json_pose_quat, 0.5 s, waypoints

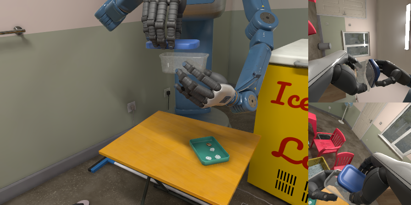R 847 -155 1005, 2 -2 -100, 97 -25 2, 87, tips 21 9 177, 29 117 178, 5 117 178, -18 116 173, -39 114 155. L 828 -102 916, -22 -75 62, -96 28 0, 67, tips 20 -31 179, 34 -121 182, 3 -119 184, -18 -75 171, -48 -101 160. Camera 1567 -163 1105, -92 -8 -39, -6 100 -6
{"right": {"position": [0.847, -0.155, 1.005], "rotation": [0.013, 0.792, 0.611, 0.001], "gripper": 0.087, "thumb": [0.021, 0.009, 0.177], "index": [0.029, 0.117, 0.178], "middle": [0.005, 0.117, 0.178], "ring": [-0.018, 0.116, 0.173], "little": [-0.039, 0.114, 0.155]}, "left": {"position": [0.828, -0.102, 0.916], "rotation": [0.719, 0.261, -0.348, 0.542], "gripper": 0.067, "thumb": [0.020, -0.031, 0.179], "index": [0.034, -0.121, 0.182], "middle": [0.003, -0.119, 0.184], "ring": [-0.018, -0.075, 0.171], "little": [-0.048, -0.101, 0.160]}}

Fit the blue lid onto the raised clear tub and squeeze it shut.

{"right": {"position": [0.837, -0.141, 1.000], "rotation": [0.018, 0.792, 0.610, 0.013], "gripper": 0.072, "thumb": [0.021, 0.042, 0.174], "index": [0.029, 0.100, 0.176], "middle": [0.006, 0.106, 0.176], "ring": [-0.018, 0.113, 0.172]}, "left": {"gripper": 0.052, "thumb": [0.021, -0.053, 0.176], "index": [0.033, -0.108, 0.182], "middle": [0.004, -0.107, 0.182], "little": [-0.048, -0.101, 0.161]}}
